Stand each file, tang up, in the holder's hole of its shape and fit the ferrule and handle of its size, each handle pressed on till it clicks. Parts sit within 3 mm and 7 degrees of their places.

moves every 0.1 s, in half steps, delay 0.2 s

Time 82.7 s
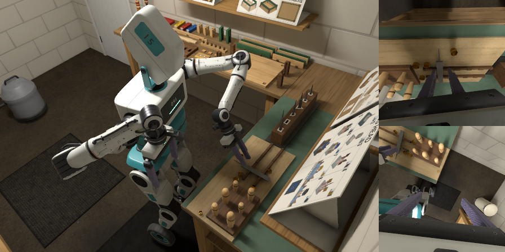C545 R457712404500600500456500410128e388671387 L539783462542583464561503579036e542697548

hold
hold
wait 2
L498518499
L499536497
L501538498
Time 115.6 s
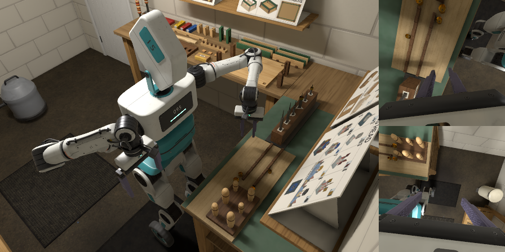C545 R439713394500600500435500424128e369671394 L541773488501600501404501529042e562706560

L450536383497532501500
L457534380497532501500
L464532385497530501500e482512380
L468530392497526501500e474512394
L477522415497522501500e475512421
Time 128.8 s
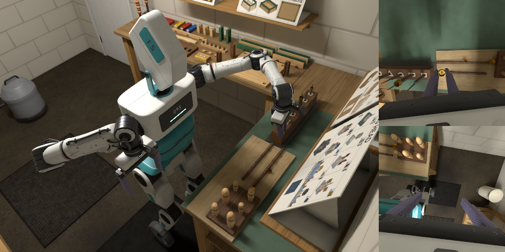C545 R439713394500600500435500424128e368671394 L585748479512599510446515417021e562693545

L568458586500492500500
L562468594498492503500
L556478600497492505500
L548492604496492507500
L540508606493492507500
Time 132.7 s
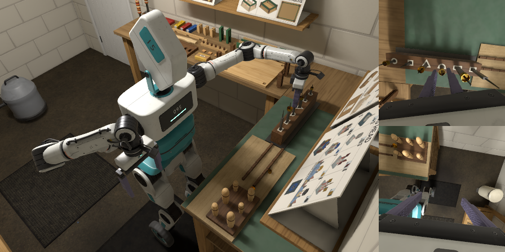C545 R439713394500600500435500424128e368671394 L610754530500600500457500410032e554701578

L498474417504472493500
L492502389504462491500
L483520378503460492500
L475524378501460491500
L468528382498462492500
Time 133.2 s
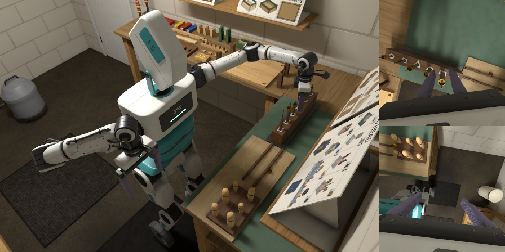C545 R439713394500600500435500424128e369671395 L608748506506600504483505402042e560697562

L459532384497462493500e511494426
L452536389496464495500
L444540393495464497500
L436542397494466498500
L431542401493466500500
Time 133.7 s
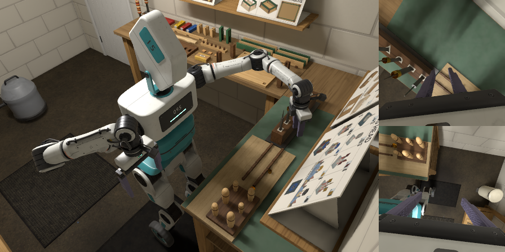C545 R439713394500600500435500424128e369671395 L597758475510599505519503402042e563697541

L425544407493466500500
L419546412494468501500
L413548418493468503500
L408548425492468504500e487512441
L404546431494470506500e483514438
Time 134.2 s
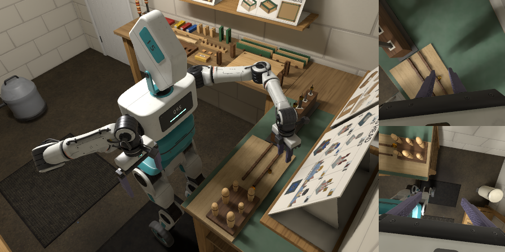C545 R439713394500600500435500424128e369671395 L575770449508600503549499413042e562701522

L401544436496470507500
L399544442496470507500
L405538451496474507500
L426530463497480508500
L450520474498486506500
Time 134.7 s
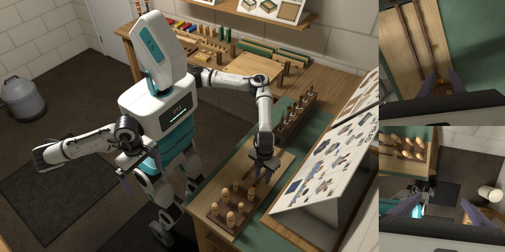C545 R439713394500600500435500424128e368671395 L548783433502600501571499429042e556707506

L474512488499492502500
hold
L500500500
hold
hold
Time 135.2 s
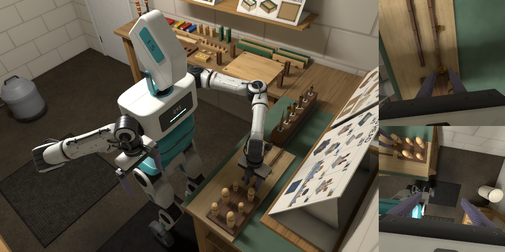C545 R439713394500600500435500424128e368671394 L542785429500600500576500435042e554708502

hold
L500516500
L500534500
L498538499
L498532499
L500518500
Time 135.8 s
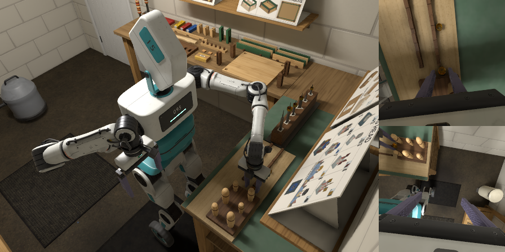C545 R439713394500600500435500424128e368671394 L541791429500600500576500434042e554711502

hold
hold
L500500500499500502460
L500500500499500502460
L500500500500500500460
hold
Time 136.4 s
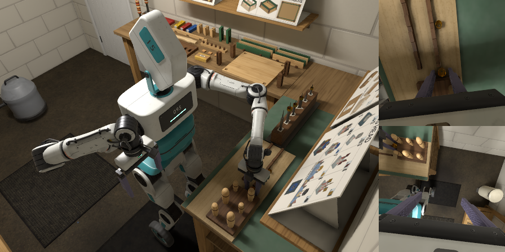C545 R439713394500600500435500424128e368671394 L541793429500600500576500434042e554713502

L500500500500500500475
hold
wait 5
L506470506
L512440518
L528430545
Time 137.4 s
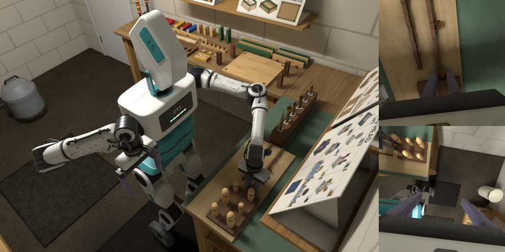C545 R439713394500600500435500424128e368671394 L541793429500600500575500434025e554711503

L545434573
L556438590
L558438594
L558438594
L559438595
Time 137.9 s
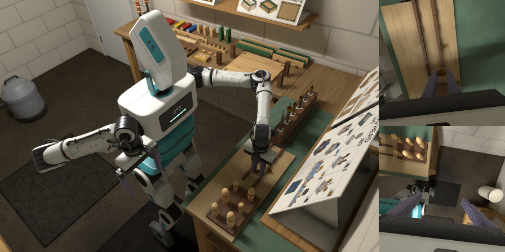C545 R439713394500600500435500424128e368671394 L552775446500600499576499434025e562702524

L558440596
L559440595
L558440594e492478584
L558438594
L559438595
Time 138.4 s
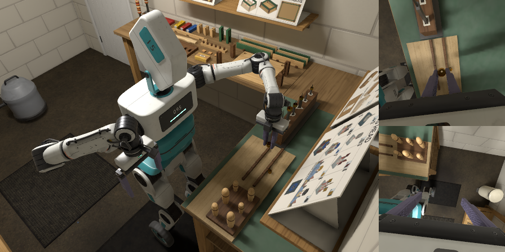C545 R439713394500600500435500424128e368671394 L568758472500600499576500434025e563697550

L559440595
L556442590
L549448581
L538474562
L527498539
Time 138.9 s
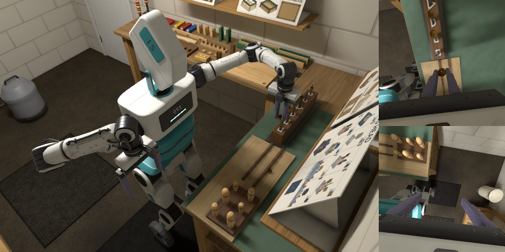C545 R439713394500600500435500424128e368671394 L583741497499600499575500434025e558695566

L514506519
hold
hold
hold
hold
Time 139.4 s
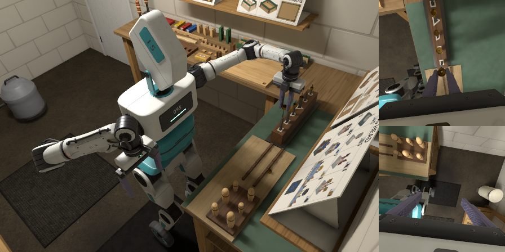C545 R439713394500600500435500424128e368671394 L588740505500600500576500434025e558696569

hold
L498506499
L497510498
L498510499
L500510500
L500510500
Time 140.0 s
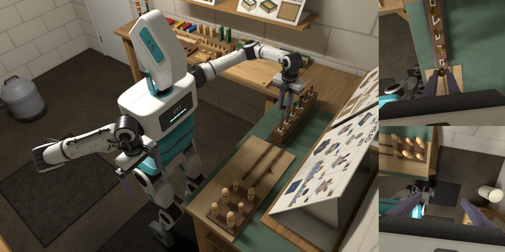C545 R439713394500600500435500424128e368671394 L588741504500600500575500434025e558697569

L501508498
L500504500
L500502500
hold
hold
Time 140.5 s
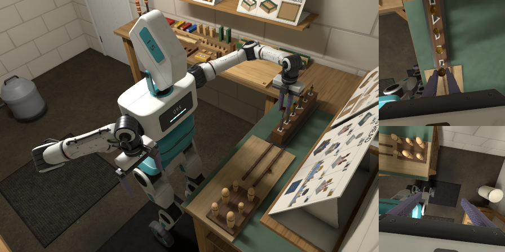C545 R439713394500600500435500424128e368671394 L588743504500600500575500434025e558697570

L500526500
L498552499
L500554500
L500540500498500499511
L500520500
L500506500
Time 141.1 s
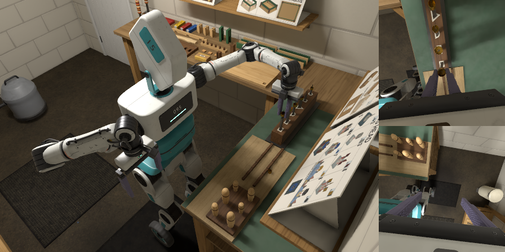C545 R439713394500600500435500424128e368671394 L588752504500600500575500434025e557701572

hold
hold
hold
L498472496500504500500
L495452489500510500500e504476483
L488478468500526500500
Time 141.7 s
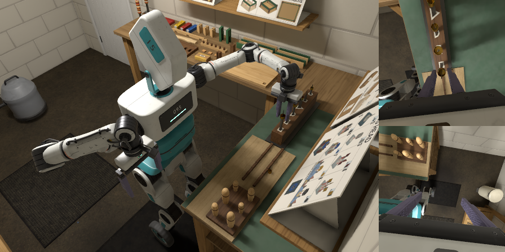C545 R439713394500600500435500424128e368671394 L587752504500600499575500434036e557700571

L479520448500544500500
L476544438500552500500
L475548436500554500500
L474548435500556500500
L474548435500556500500
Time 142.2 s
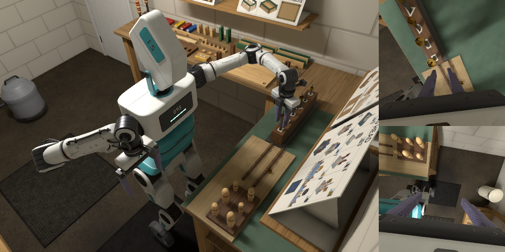C545 R439713394500600500435500424128e368671394 L582756491500600500543500410036e561699562

L475550436500556500500
L475550436498556499500
L474548435497554501500
L474548435497554501500
L475550436498556499500e502512439
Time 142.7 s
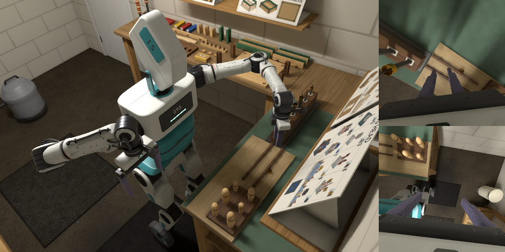C545 R439713394500600500435500424128e368671394 L575770472499600500491500400036e564703547

L474548437498556499500
L475544440498552499500
L479542445498546499500
L484532456498536499500
L488522471500524500500
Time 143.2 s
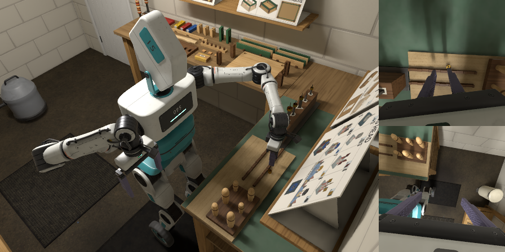C545 R439713394500600500435500424128e369671395 L569782456500600500444500417036e563708530

L494510487500512500500
L498502496
hold
L500500500
hold
